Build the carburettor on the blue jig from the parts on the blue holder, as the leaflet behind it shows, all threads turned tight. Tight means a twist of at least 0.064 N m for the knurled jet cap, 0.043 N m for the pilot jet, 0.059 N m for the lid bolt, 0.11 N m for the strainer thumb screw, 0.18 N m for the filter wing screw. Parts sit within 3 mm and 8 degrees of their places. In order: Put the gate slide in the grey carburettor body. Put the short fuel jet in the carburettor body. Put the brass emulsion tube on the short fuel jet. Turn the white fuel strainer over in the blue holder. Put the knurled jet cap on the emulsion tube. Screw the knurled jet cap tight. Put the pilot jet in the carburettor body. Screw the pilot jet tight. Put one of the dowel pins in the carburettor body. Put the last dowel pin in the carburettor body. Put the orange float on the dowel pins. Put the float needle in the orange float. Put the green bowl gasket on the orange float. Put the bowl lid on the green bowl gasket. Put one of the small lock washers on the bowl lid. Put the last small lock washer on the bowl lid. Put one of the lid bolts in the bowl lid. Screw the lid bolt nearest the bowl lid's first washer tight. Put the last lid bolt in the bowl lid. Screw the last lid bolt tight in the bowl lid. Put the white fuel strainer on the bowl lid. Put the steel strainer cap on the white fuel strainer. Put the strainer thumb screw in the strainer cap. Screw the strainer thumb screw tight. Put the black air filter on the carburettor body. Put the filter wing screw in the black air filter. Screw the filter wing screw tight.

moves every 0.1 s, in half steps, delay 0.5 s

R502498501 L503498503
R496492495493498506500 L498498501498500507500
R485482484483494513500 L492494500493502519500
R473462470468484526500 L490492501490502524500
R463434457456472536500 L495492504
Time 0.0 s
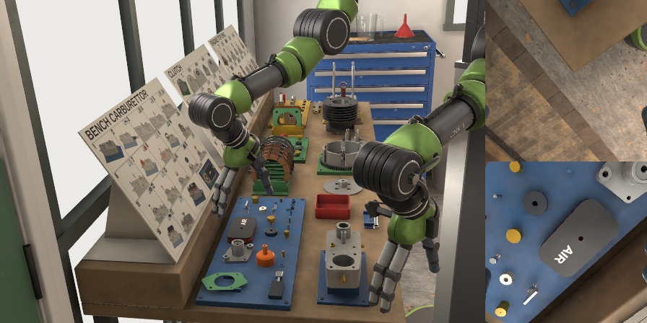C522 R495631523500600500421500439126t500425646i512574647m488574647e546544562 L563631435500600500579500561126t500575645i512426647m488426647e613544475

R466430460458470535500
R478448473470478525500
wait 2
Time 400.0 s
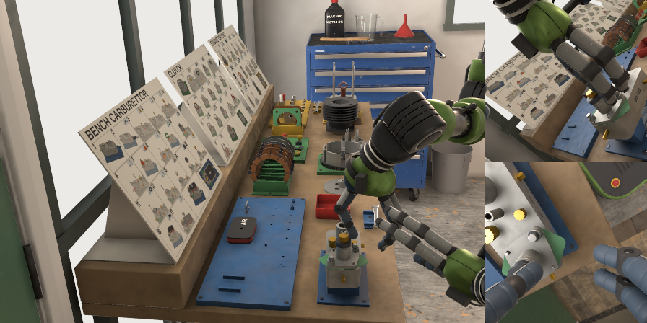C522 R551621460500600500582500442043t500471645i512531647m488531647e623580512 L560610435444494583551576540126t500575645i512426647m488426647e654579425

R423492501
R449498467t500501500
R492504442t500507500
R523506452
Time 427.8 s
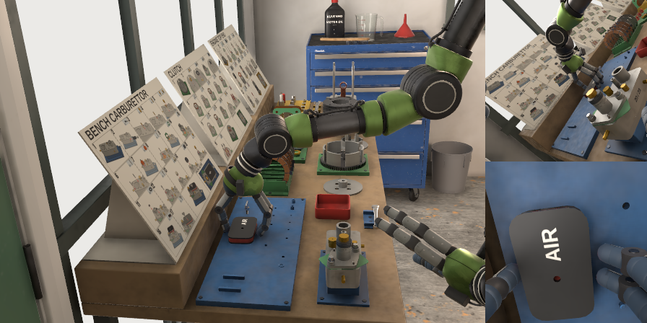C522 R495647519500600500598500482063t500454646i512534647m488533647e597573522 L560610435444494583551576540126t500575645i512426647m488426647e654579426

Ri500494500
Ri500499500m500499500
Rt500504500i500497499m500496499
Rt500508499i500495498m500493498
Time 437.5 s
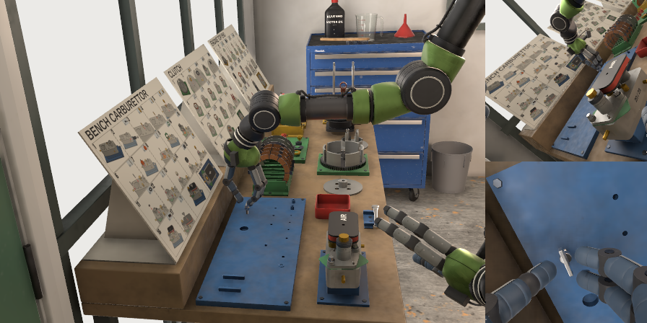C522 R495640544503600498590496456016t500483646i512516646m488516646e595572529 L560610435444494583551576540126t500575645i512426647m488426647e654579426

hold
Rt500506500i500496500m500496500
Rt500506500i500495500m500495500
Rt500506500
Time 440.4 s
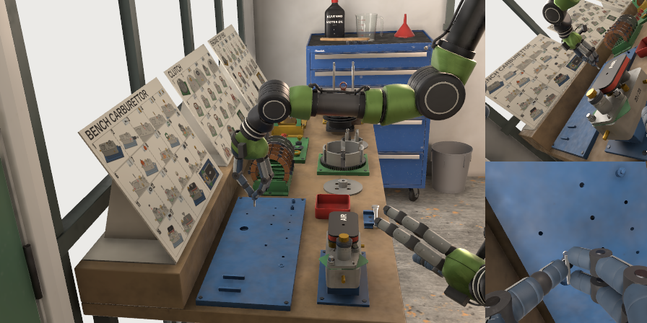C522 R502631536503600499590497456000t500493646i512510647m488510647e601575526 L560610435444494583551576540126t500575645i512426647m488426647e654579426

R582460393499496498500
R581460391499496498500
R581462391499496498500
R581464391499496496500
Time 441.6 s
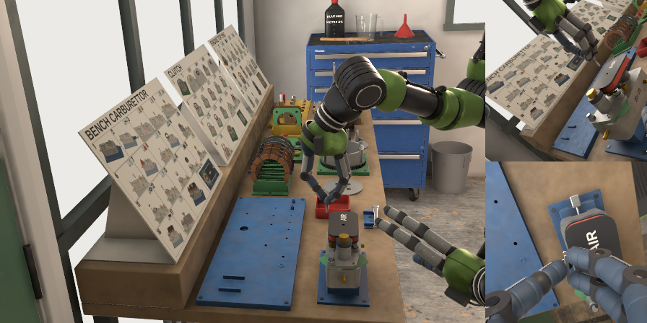C522 R538613486504600499592496462000t500493646i512509647m488509647e624580519 L560610435444494583551576540126t500575645i512426647m488426647e654579426

hold
R502506499
R502512499
R502518499
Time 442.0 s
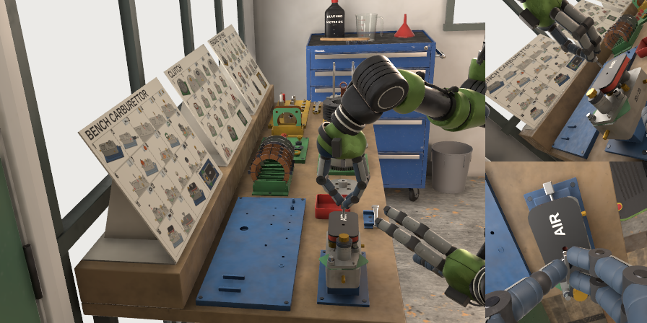C522 R543612479505600499592496462000t500493646i512509647m488509647e626581519 L560610435444494583551576540126t500575645i512426647m488426647e654579425

R502518499
R500516500
R502514501
R502510501
hold
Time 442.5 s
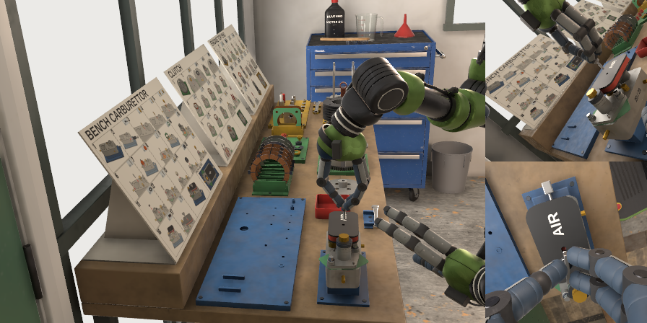C522 R544613479505600499592495462000t500493646i512509647m488509647e626581519 L560610435444494583551576540126t500575645i512426647m488426647e654579425

hold
hold
hold
R502504501
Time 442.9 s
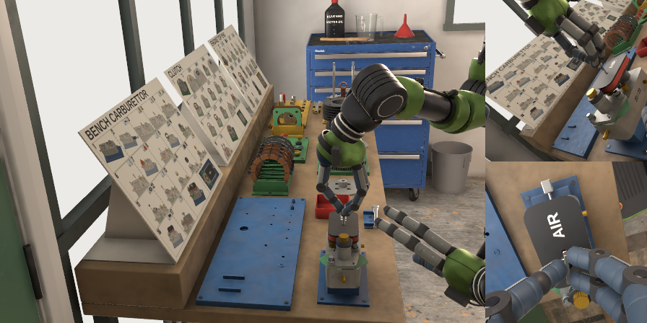C522 R543616479505600499592495462000t500493646i512509647m488509647e626581519 L560610435444494583551576540126t500575645i512426647m488426647e654579425

R502510501
R502516501
R502516501
R502514501
Rt500504498i500496498m500496498
R502504501t500501500i500499500m500499500
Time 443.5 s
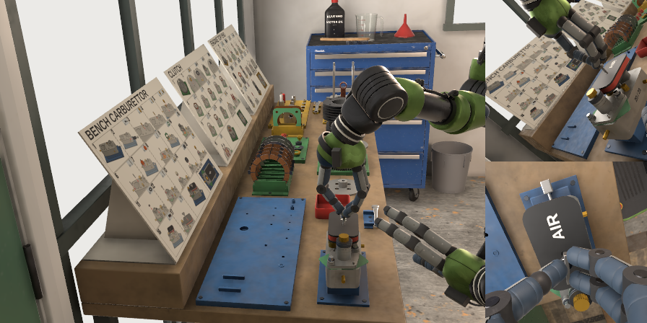C522 R543616479505600499592495462000t500493646i512509647m488509647e627581519 L560610435444494583551576540126t500575645i512426647m488426647e654579425

Rt500499500i500501500m500501500
Rt500498500i500502500m500502500
Rt500497500i500504500m500504500
Rt500496500i500505500m500505500
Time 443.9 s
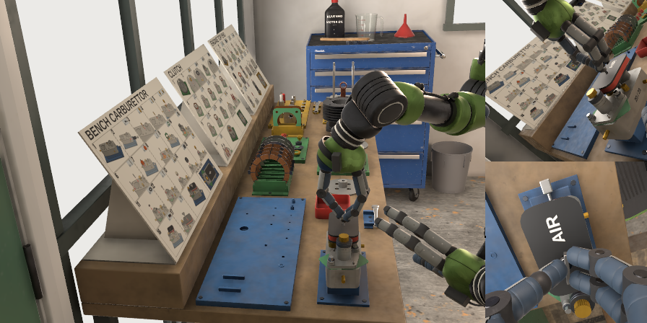C522 R543619479505600499592495462000t500493646i512509647m488509647e627581519 L560610435444494583551576540126t500575645i512426647m488426647e654579425

Rt500490499i500508500m500508500
Rt500492499i500505500m500506500
hold
Rt500498500i500501500m500501500
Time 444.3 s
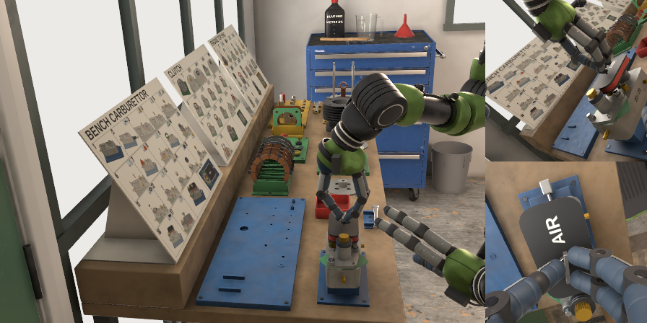C522 R543619479505600499592495462002t500491646i512510647m488510647e627581520 L560610435444494583551576540126t500575645i512426647m488426647e654579426

Rt500496500i500504500m500504500
R504500499501500502500t500488500i500513500m500512500
R506500498501502502500t500487500i500513500m500513500
R510500497501504504500
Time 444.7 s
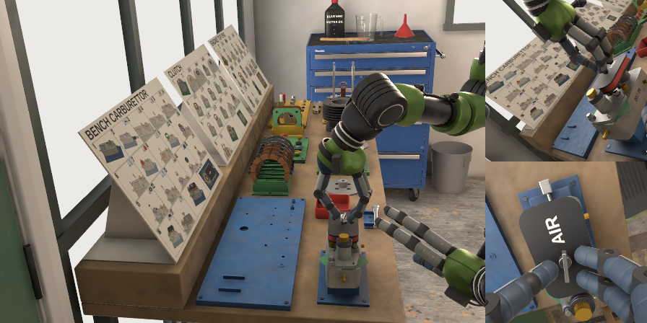C522 R544619479505600499592495462017t500483645i512517647m488517647e627581520 L560610435444494583551576540126t500575645i512426647m488426647e654579426

R510500497501506504500
R511502495501506504500t500499500
R511502495502508506500
R513502494502508506500
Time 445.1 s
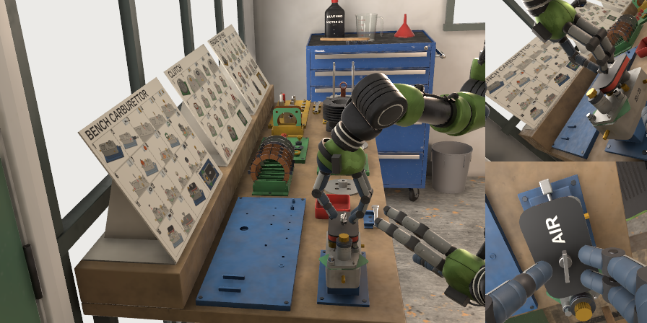C522 R543619479505600499592495462027t500477645i512521647m488521647e627581519 L560610435444494583551576540126t500575645i512426647m488426647e654579425

R513502494500508506500
hold
hold
hold
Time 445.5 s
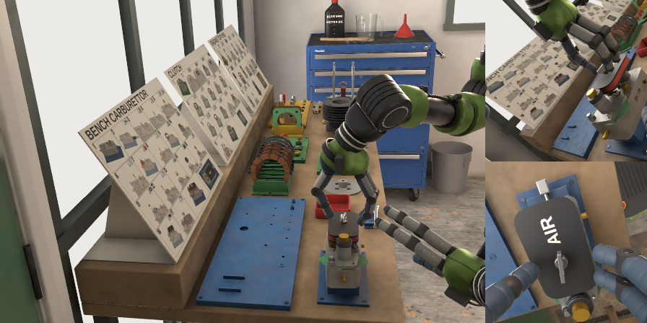C522 R545620478503600500592497460046t500468645i512531647m488531647e628581520 L560610435444494583551576540126t500575645i512426647m488426647e654579425

hold
hold
hold
hold
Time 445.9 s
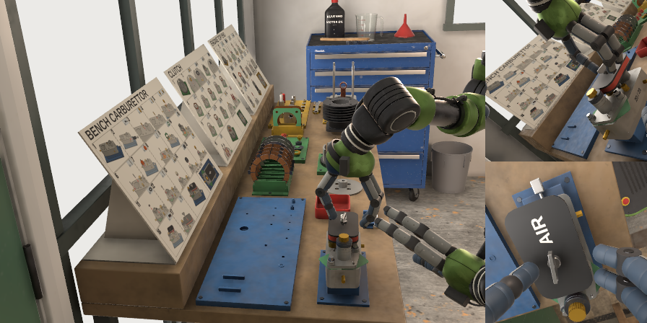C522 R546620477500600500590500456046t500468645i512531647m488531647e630581521 L560610435444494583551576540126t500575645i512426647m488426647e654579425

R504500501
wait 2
R515498510
R528498517
R540498517
R545498510
R541500498
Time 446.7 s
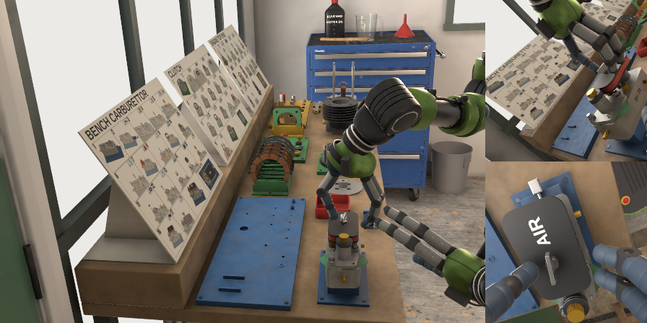C522 R546620477500600500590500456046t500468645i512531647m488531647e630581521 L560610435444494583551576540126t500575645i512426647m488426647e654579425

R535500486
R523500472
R510498464t500503500
R495498462
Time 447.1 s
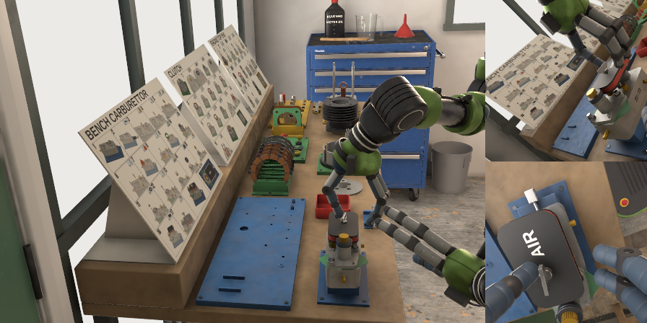C522 R551620479499600500590500456048t500466646i512531647m488531647e634581524 L560610435444494583551576540126t500575645i512426647m488426647e654579425

R482500466t500504500
R469500473
R461498482
R460500499t500499500
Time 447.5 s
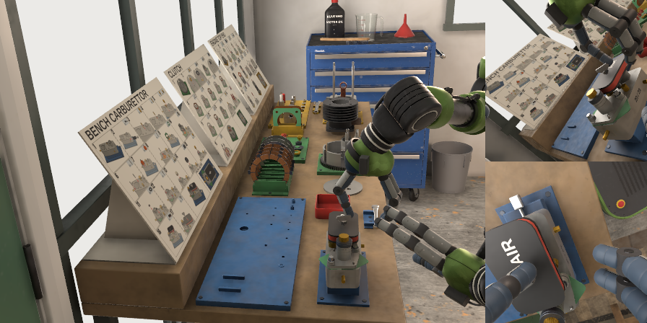C522 R555620477499600500590500456048t500466646i512531647m488531647e635581525 L560610435444494583551576540126t500575645i512426647m488426647e654579425

R464500512t500497500
R477500528t500496500
R490500536t500495501
R505500540500500500500t500494501
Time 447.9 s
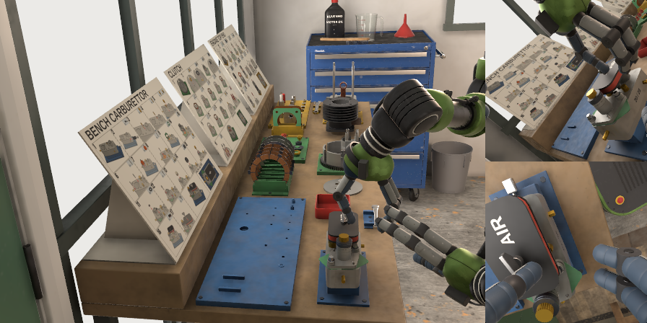C522 R552620472500600500590500456043t500471645i512531647m488531647e632581522 L560610435444494583551576540126t500575645i512426647m488426647e654579425

R519500538t500494501
R532500532
R542500521t500497500
R543500506
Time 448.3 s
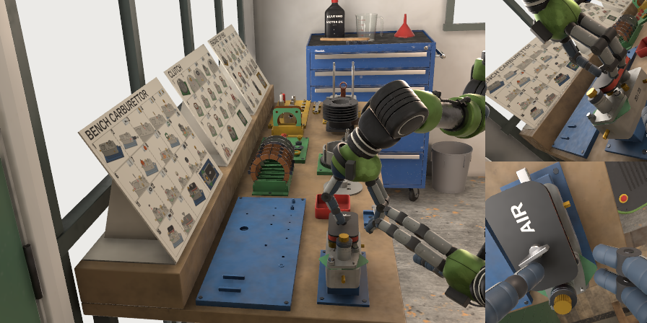C522 R547620473500600500590500456042t500472645i512531647m488531647e629581519 L560610435444494582551576540126t500575645i512426647m488426647e654579425

R539500491
R529500477t500503499
R515498466t500505499
R500498463t500506499
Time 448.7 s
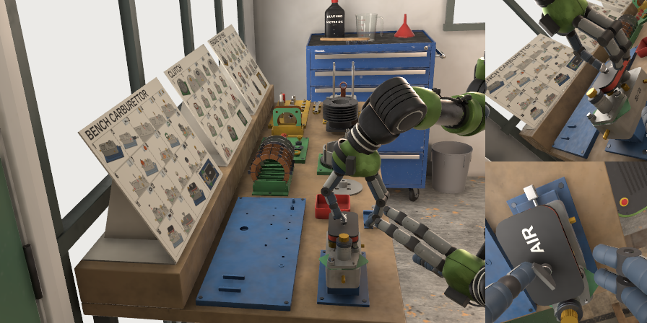C522 R549620478500600500590500456049t500465646i512531647m488531647e632581522 L560610435444494583551576540126t500575645i512426647m488426647e654579425

R486498465t500507500
R473498470t500507500
R462498478
R458500493t500501500
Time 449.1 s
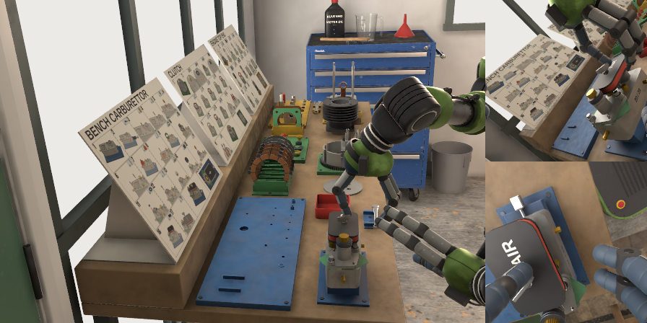C522 R555621477500600500590500456052t500462646i512531647m488531647e635581525 L560610435444494583551576540126t500575645i512426647m488426647e654579426

R461500509t500498500
R472500525t500496500
R485500534t500495501
R501500539t500493501
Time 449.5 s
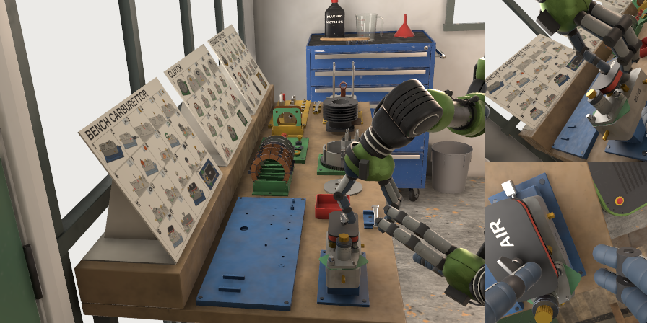C522 R553620473500600500590500456043t500471645i512531647m488531647e632581522 L560610435444494583551576540126t500575645i512426647m488426647e654579425

R516500539t500493501
R531500535
R541500526t500496501
R545498510
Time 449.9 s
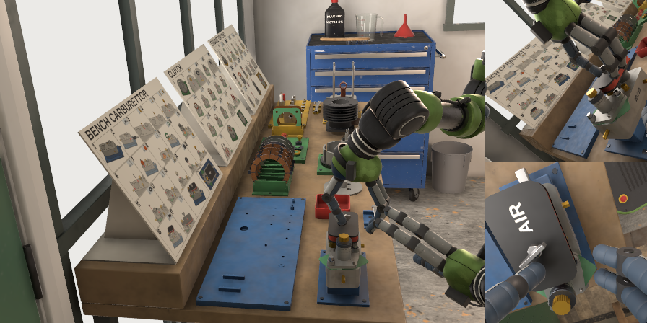C522 R547621473500600500590500456041t500473644i512531647m488531647e629581519 L560610435444494582551576540126t500575645i512426647m488426647e654579425

R540500495t500501500
R532500480
R518500470t500504499
R504498463t500505499
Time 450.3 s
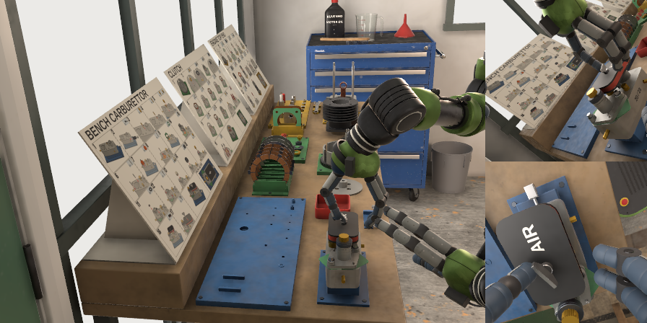C522 R549621478500600500590500456049t500465646i512531647m488531647e632581522 L560610435444494583551576540126t500575645i512426647m488426647e654579425

R489498462t500506499
R476498467t500507499
R466498475
R459500489t500502500
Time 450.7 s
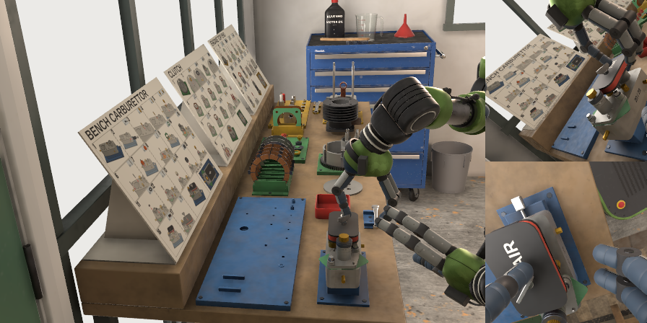C522 R555621478500600500590500456051t500463646i512531647m488531647e635581525 L560610435444494583551576540126t500575645i512426647m488426647e654579426

R459500503
R468500520t500497501
R480500531t500495501
R497500538t500494501
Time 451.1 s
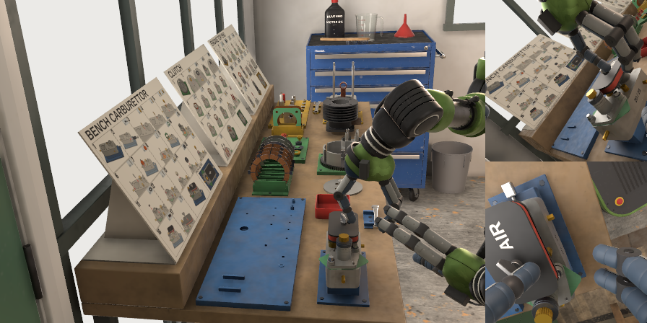C522 R553621473500600500590500455044t500470645i512531647m488531647e632581522 L560610435444494583551576540126t500575645i512426647m488426647e654579425

R512500540t500493501
R527498536t500494501
R537500529t500495501
R544500514
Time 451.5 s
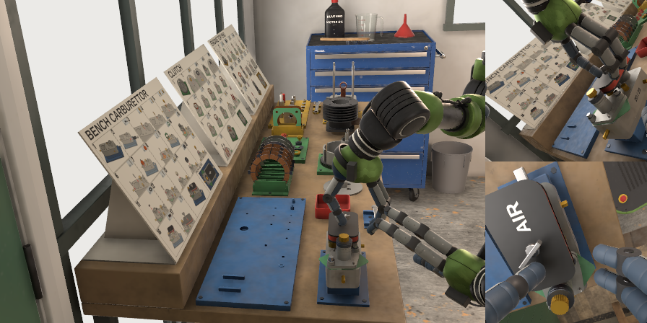C522 R548621473500600500590500456040t500474644i512531647m488531647e629581519 L560610435444494582551576540126t500575645i512426647m488426647e654579425

R544500500
R535500484t500502500
R523500472t500504500
R506498465t500505499
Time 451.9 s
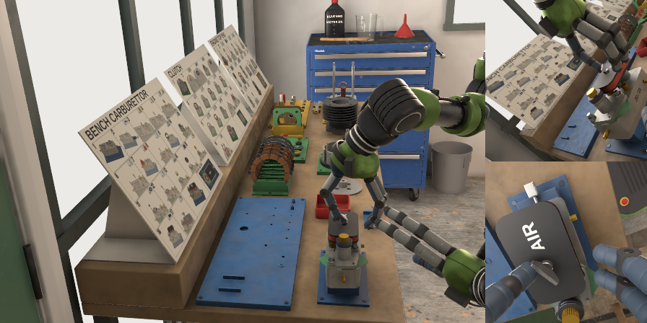C522 R549621478500600500590500456048t500466646i512531647m488531647e631581522 L560610435444494583551576540126t500575645i512426647m488426647e654579425

R493498462t500506499
R480500466t500507499
R469498472t500506499
R460498484
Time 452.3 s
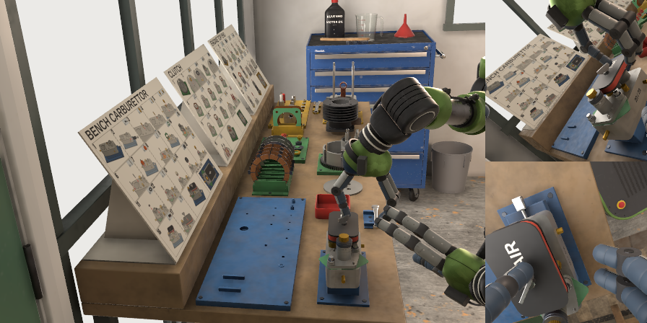C522 R554621478500600500590500456051t500463646i512531647m488531647e635581525 L560610435444494583551576540126t500575645i512426647m488426647e654579426

R460500499t500499500
R465500516
R477500529t500495501
R492500538t500494501
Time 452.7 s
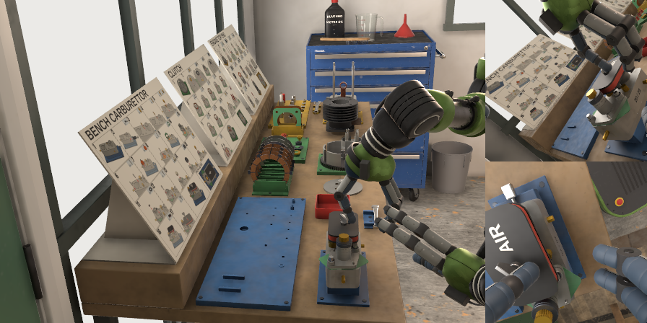C522 R553621473500600500590500455043t500471645i512531647m488531647e631581521 L560610435444494583551576540126t500575645i512426647m488426647e654579425

R507500540t500493501
R523500537t500494501
R534500532t500495501
R543500519
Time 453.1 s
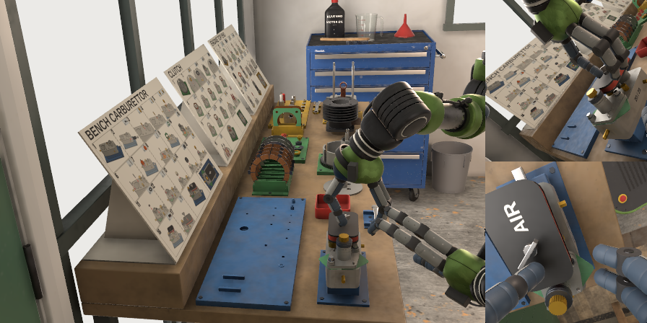C522 R548621472500600500590500456041t500473644i512531647m488531647e629581519 L560610435444494582551576540126t500575645i512426647m488426647e654579425

R543500506
R530500497t500502500
R517500493t500504499
R507498488t500505499
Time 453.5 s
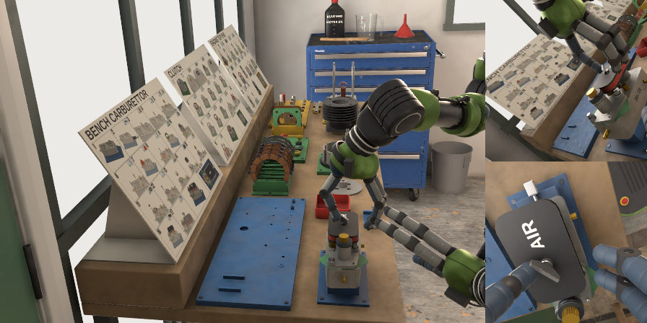C522 R548621478500600500590500456048t500466646i512531647m488531647e631581521 L560610435444494583551576540126t500575645i512426647m488426647e654579425

R506498484t500506499
R505498480t500507499
R503498476t500507499
R502498477t500508499
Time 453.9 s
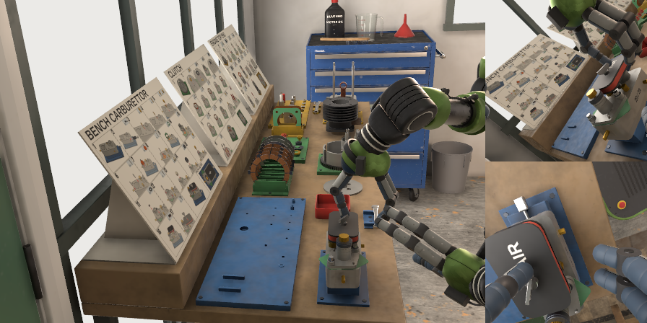C522 R554621479500600500590500456051t500463646i512531647m488531647e635581525 L560610435444494583551576540126t500575645i512426647m488426647e654579426

R500498477t500508499
R497498476t500509499
R497496476
R497496476t500510499
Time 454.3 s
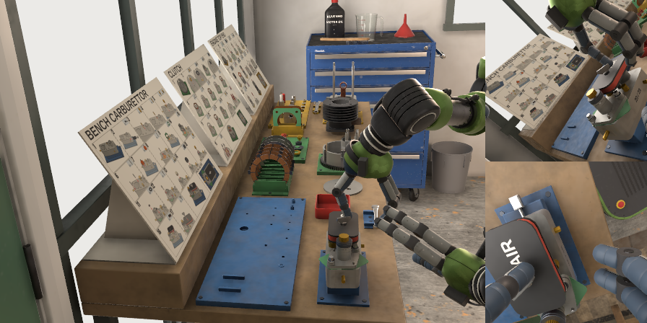C522 R554621478500600500590500455050t500464646i512531647m488531647e635581525 L560610435444494583551576540126t500575645i512426647m488426647e654579425

hold
Rt500510499
Rt500511498
hold
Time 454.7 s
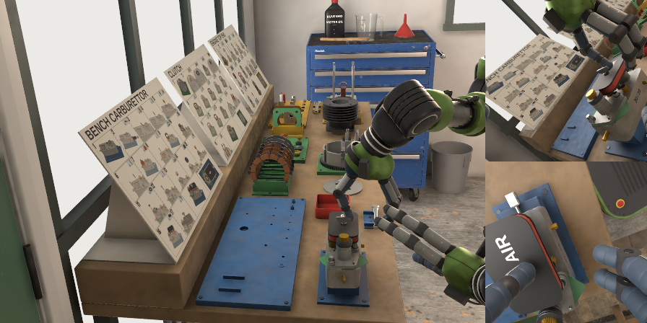C522 R554621476500600501589500454049t500465646i512531647m488531647e634581523 L560610436444494583551577540126t500575645i512426647m488426647e654579426

Rt500511498
Rt500512498
R499498484
R501498498t500512498
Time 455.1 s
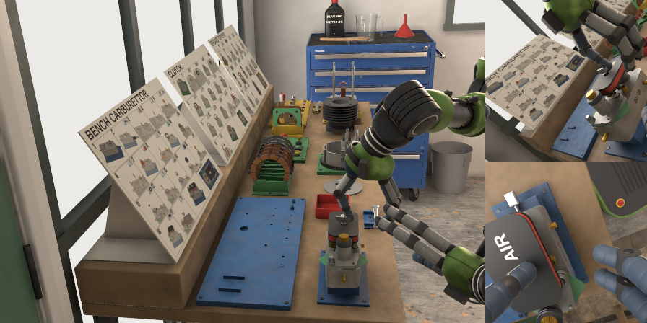C522 R554621476500600501589500454049t500466646i512531647m488531647e633581523 L560610436444494583551577540126t500575645i512426647m488426647e654579426

R503494512t500512498
R506482513t500512498
R505464511t500505499i500504500m500504500
R505438509500496500500t500489501i500512500m500512500
R505418511500496500500t500473502i500520500m500520500
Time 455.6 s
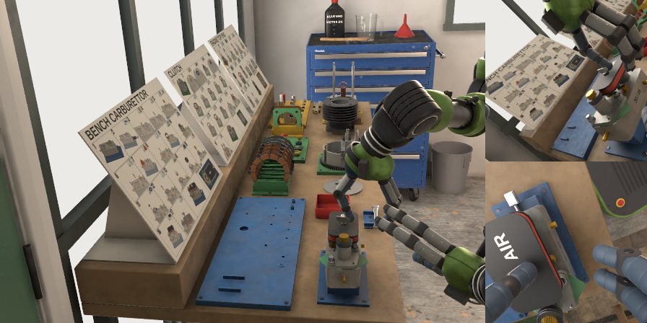C522 R554621476500600501588500453048t500466646i512531647m488531647e633581523 L560610436444494583551577540126t500575645i512426647m488426647e654579425

R506408513500496500500t500468501i500524500m500523500
R505412511t500475500
R504438507
R503464503
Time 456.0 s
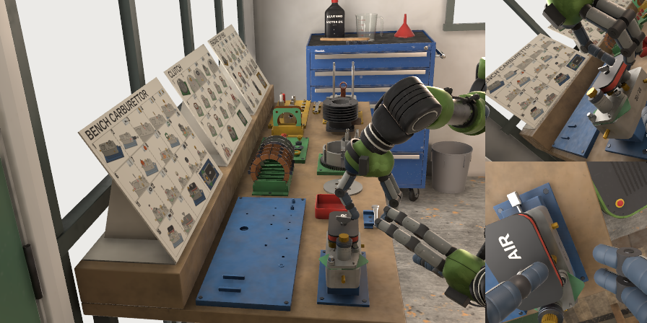C522 R554619477500600500589500455038t500477644i512531647m488532647e634581524 L560610434444494582551576540126t500575645i512426647m488426647e654579425

hold
hold
hold
hold
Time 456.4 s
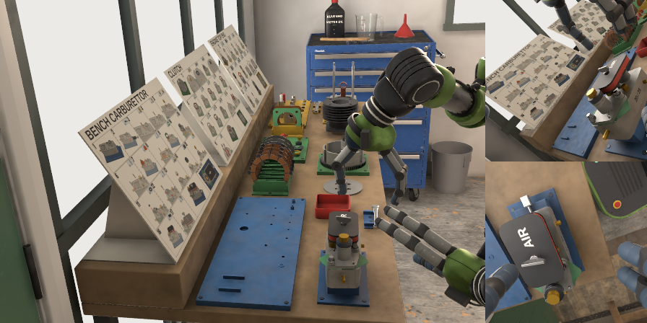C522 R555607479500600500590500457091t500446646i512555647m488554647e633581523 L560610435444494583551576540126t500575645i512426647m488426647e654579425

hold
hold
hold
hold
